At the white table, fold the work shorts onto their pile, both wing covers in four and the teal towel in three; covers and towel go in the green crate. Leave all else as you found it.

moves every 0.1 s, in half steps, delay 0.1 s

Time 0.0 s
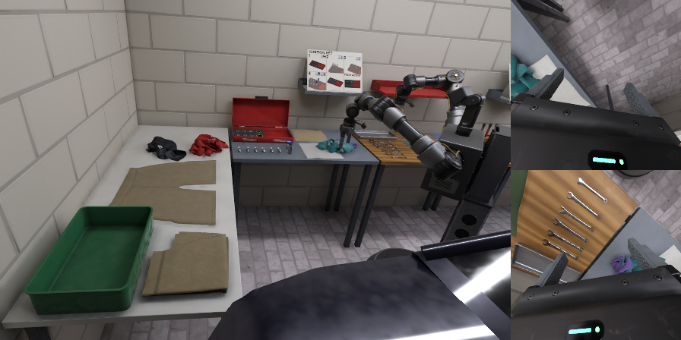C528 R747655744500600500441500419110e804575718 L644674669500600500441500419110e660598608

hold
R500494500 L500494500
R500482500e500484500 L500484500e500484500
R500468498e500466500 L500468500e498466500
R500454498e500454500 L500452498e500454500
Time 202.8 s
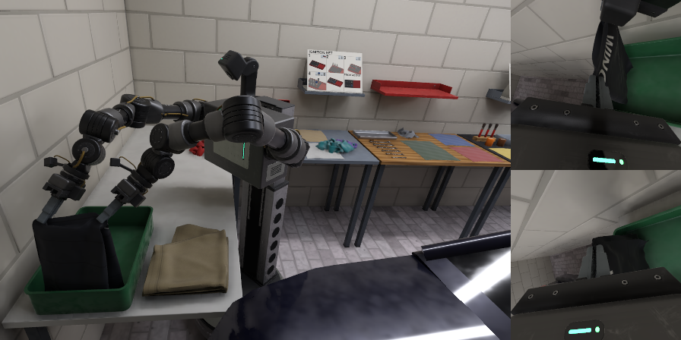C528 R364641408458571444490558581004e394591508 L400641413439561449490557581003e493566429

R494536534506496492500 L498536534506496492500
R496538536508494492500 L498538536508494490500
R496536536508494490500 L496536536508494490500
R496536538508494490500 L496536536508494492500
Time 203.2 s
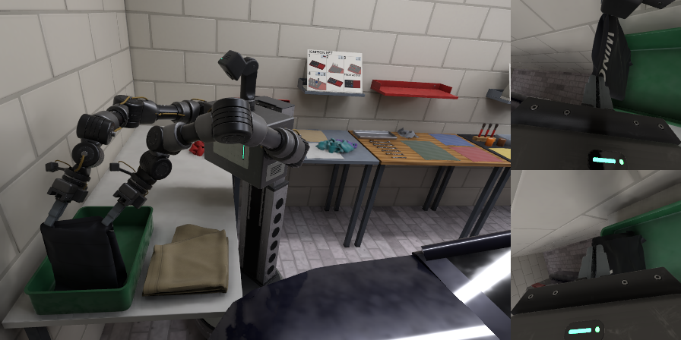C528 R363649415464576446489554583004e386594513 L399649420445567450490554584003e486569432

R496536540508494490500 L498536538508494492500
R496536538510494492500 L498534540508494490500
R496534538510494492500 L496534538508494490500
R498534538508496492500 L496536536508496492500
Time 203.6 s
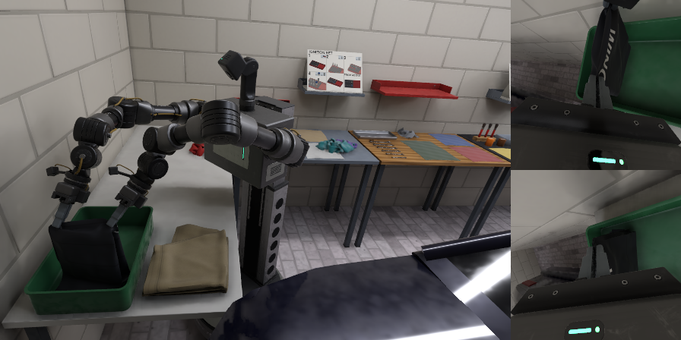C528 R362656423472582450489549586004e379597518 L398656428452573452489549586003e479572437

R498536538508496492500e476508524 L498536538508496492500
R498536536508494492500 L498534538508496492500
R496534538508496492500 L498534538510496492500e472514522
R496534538508498494500 L496534538508496494500
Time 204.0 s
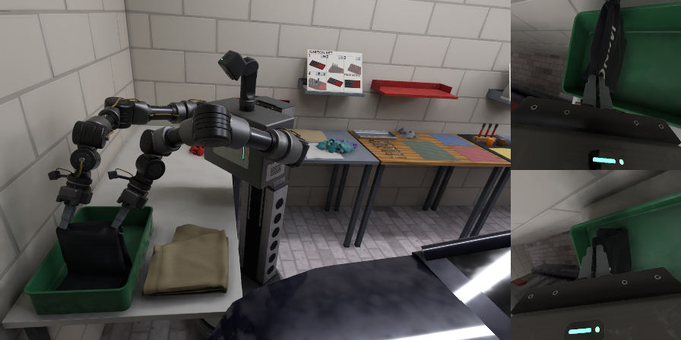C528 R361664431478586454489545589004e373599523 L397664436457579455489545589003e472576441

R496534538508498496500 L496536538508498494500
R498538538510498496500 L496538538508498494500
R496536536510498494500 L496536536508498494500
R496536536508498494500 L496536536508498494500
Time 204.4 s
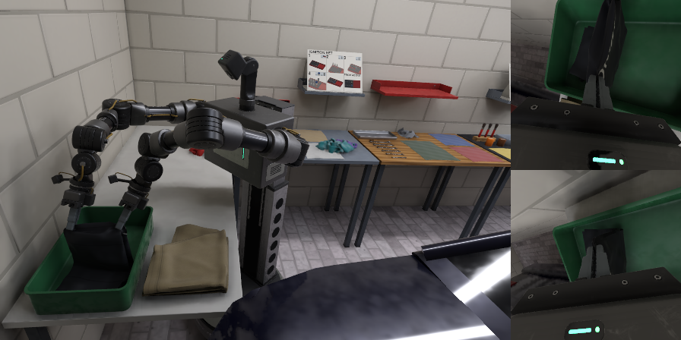C528 R360672439482589459489540591004e369602527 L396672444462583459489540591003e467580445

R496536538508498496500 L496534538508498494500
R498534538508498496500 L498534540508496494500
R496532538508498496500 L498534538508496494500
R498534538508498494500 L498534538508498494500
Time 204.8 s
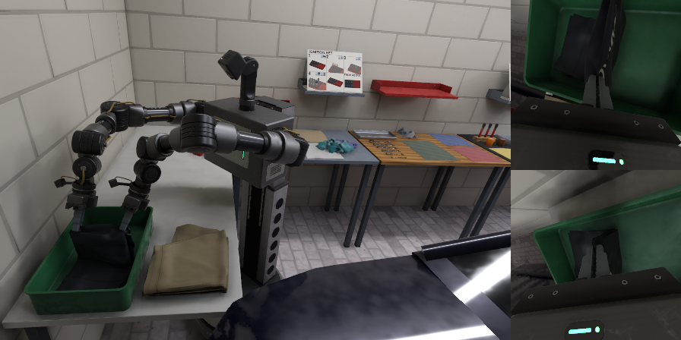C528 R359679447485592464489535593004e366606531 L395679452467587463489535593003e462586448

R496536540508498494500 L496534538510498494500
R496534540508498496500 L496534540510498494500
R496532540510498496500 L496532540508498494500
R496532540510498494500 L496532540508498494500e484540512
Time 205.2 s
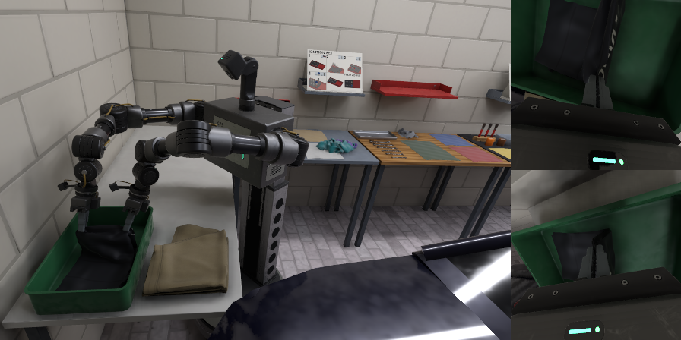C528 R358686455489594469488530595004e362609536 L394687460471591469488529595003e458591452

R496532540508498494500 L496532540508498496500e488540508
R496532538508498496500 L496532540508500496500e486536514
R498530538510498496500 L496530540508500494500
R496528538510500496500 L498526538508498494500
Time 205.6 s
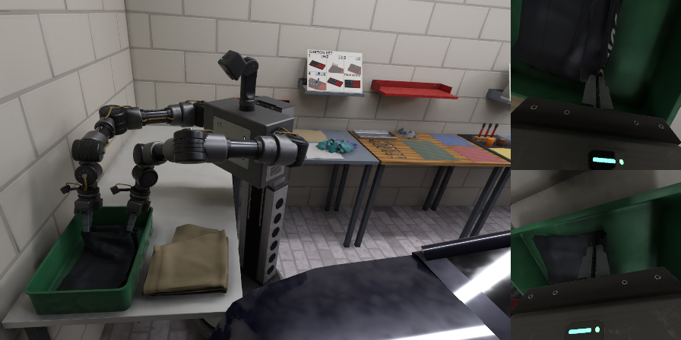C528 R357693463493597475488524596004e360613540 L393693468475593474489524596003e455599455

R498524534508500496500 L498524534508498496500
R498522530506498496500 L498522528506498496500
R498516524504498496500 L498518524506500496500
R498514522504500498500 L498514520
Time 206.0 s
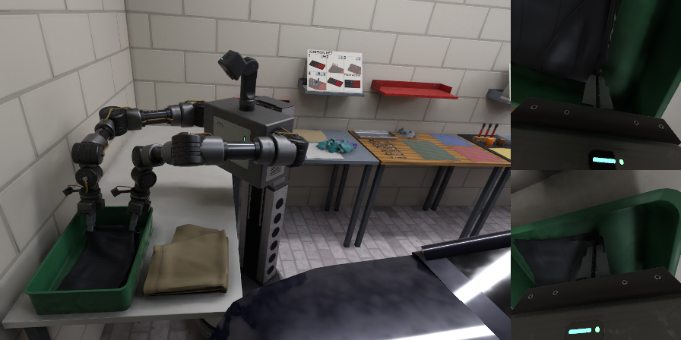C528 R356699470496598480488519597004e358615542 L392699475479595478488519597003e452604459

R498510516504500498500 L498510516504500498500
R500508510 L500508512
R500504504
hold
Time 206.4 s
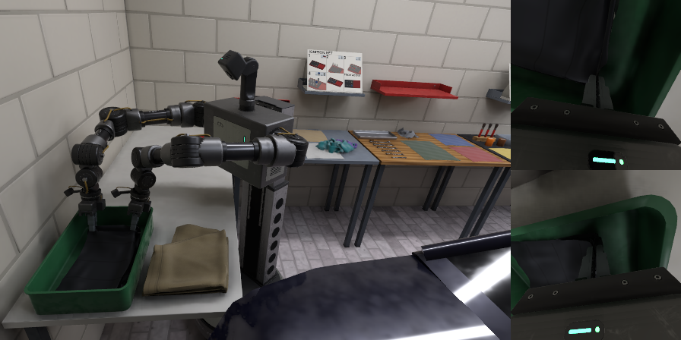C528 R356701473497598482488518598004e358616544 L392701478480596481488517598003e451606461

hold
hold
hold
R500498500
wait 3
R500498500500500500540 L500500500500500500540
R500498500500500500540 L500500500500500500540
R502500500500500500540 L502500500500500500540
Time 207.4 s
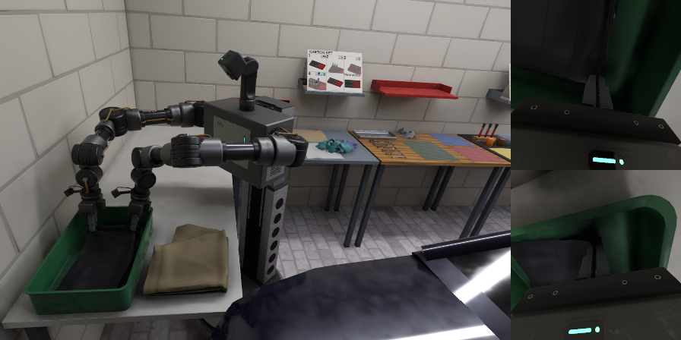C528 R356701473497598482488518598004e357616544 L392701478480596481488517598003e451606461

R502500500500500500537 L502500500500500500540
hold
hold
hold
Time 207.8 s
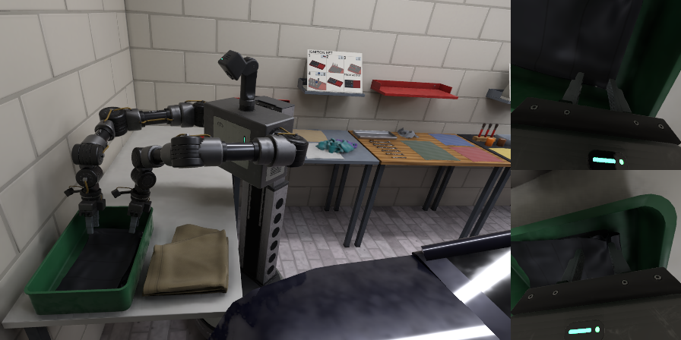C528 R356700473497598482488518598045e357616544 L392701478480596481488517598044e451606461

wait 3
R500498502 L500498502
R500496502 L500496502
R500492502 L500492502
R500490504 L500490504
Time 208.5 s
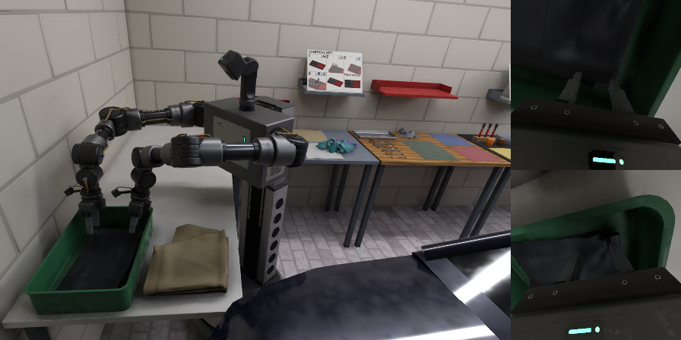C528 R356700474497598482488518598050e357616545 L392700478480596481488517598050e451606461

R500488506 L500488504
R500488506 L500488504
R500488504 L500488504
R500488504 L500488506
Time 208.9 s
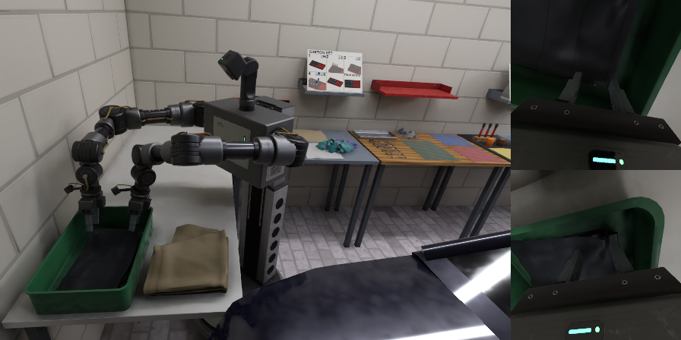C528 R355698475497598482488518598050e357615546 L392698479480596481488517598050e451605462

R500488504 L500488506
R500492502 L500492504
R500490502 L500490502
R500484502502500500500 L500484500
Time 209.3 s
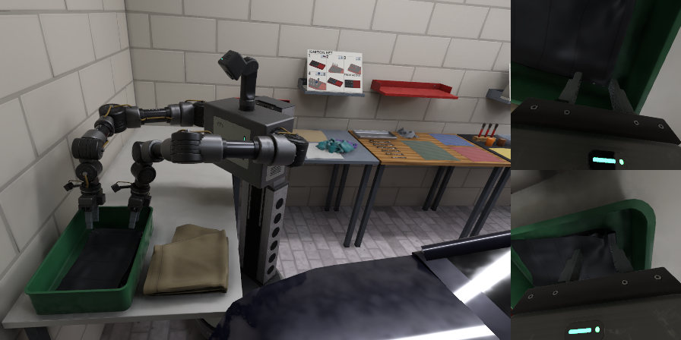C528 R355696475497598482488518598050e356613547 L392696480480596481488517598050e451603462

R502472500502500502500e504470494 L500472500502500502500
R502462500502500504500e506456492 L502462502502500504500
R502450502504500504500e508442494 L504450502502500506500
R504438504504502504500e512432492 L504440502504500506500
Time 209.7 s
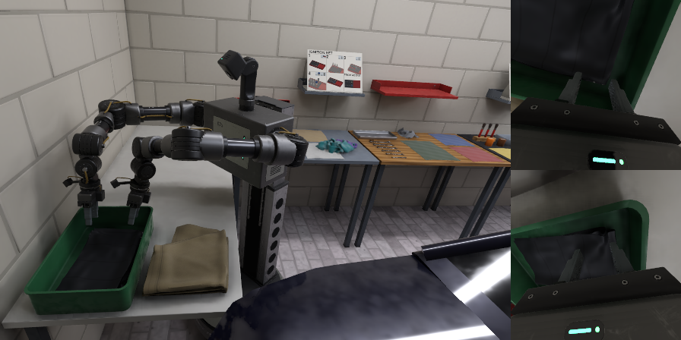C528 R355690475496598483488517598050e357608546 L392691480478596481488516598050e452599461

R506430504504498506500e514428496 L504430498506496506500
R508426506506490510500e520422494 L508426490508484504500
R510428510506486512500e522424496 L514428476508476502500
R512432512506486512500e524426500 L518434462508476502500e530446476
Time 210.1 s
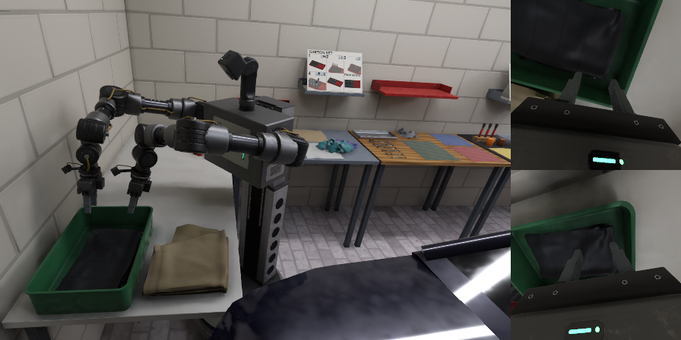C528 R356676477491599486484513598050e360593545 L393676480475595484482512598050e456590457

R512440516506488510500e520438504 L518440450508476502500e536442474
R514448518506488510500 L520448442506478500500
R516456518506488510500 L520456438506480500500
R516460518504488508500e520452508 L520460434506480502500e540466462
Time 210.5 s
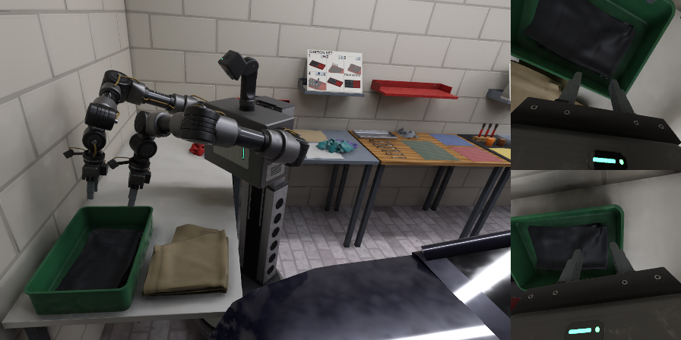C528 R359663480484598488474507596050e364579546 L397663470476596485466507594050e463580451

R516466518504490508500e520450510 L522466432506482502500e542464468
R518470518504492508500 L522470434506484500500e538474468
R516478516504492506500 L518478444504488500500
R510484514502494504500 L514486450502490500500
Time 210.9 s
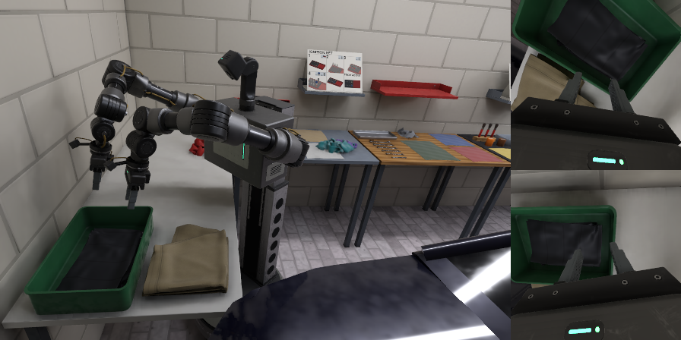C528 R362656484479597490467503594050e367570548 L402656456477596486453502588050e472574443

R506490512502496502500 L510490460502492500500
R506492508502496502500 L508492472502494500500
R506494506 L506496484502496500500
L504498492
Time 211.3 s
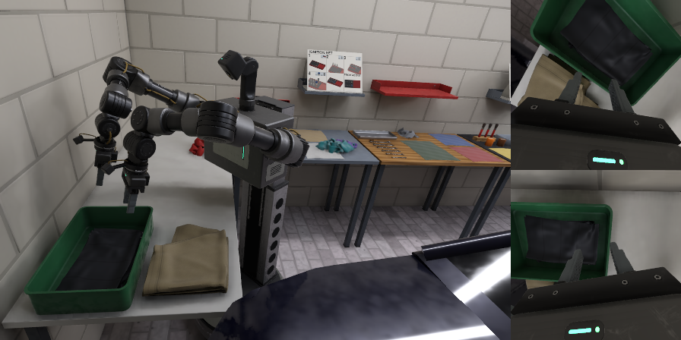C528 R364653486477597490463500593050e368568550 L404653448478597486448500585050e476573439

hold
hold
hold
hold
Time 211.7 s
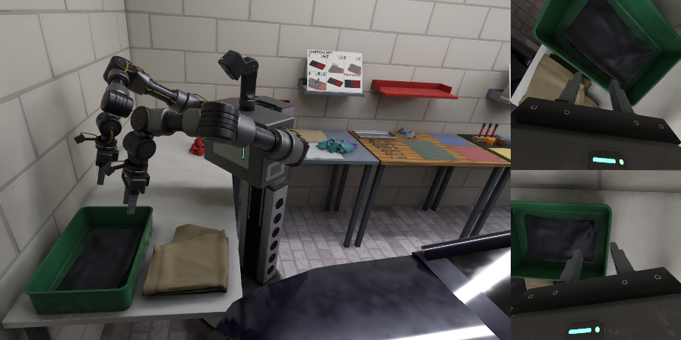C528 R364653487476597490463500593050e368568550 L405653446478597487447500585050e477573438

B497500499
B487500498
B473500496
B459500493
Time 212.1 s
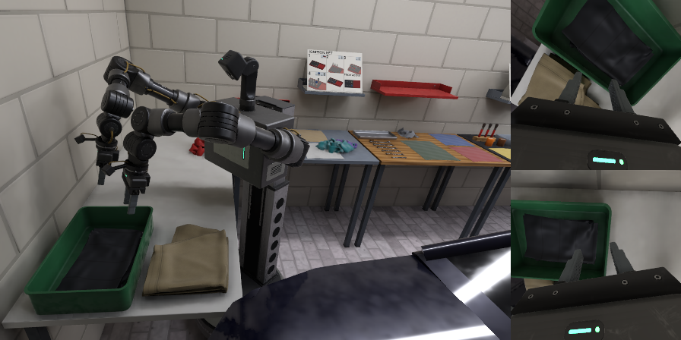C528 R365653488477597491463500593050e370568552 L405654447478597487447500585050e478573440

B449501491
B442501490
B437501490
B438501491
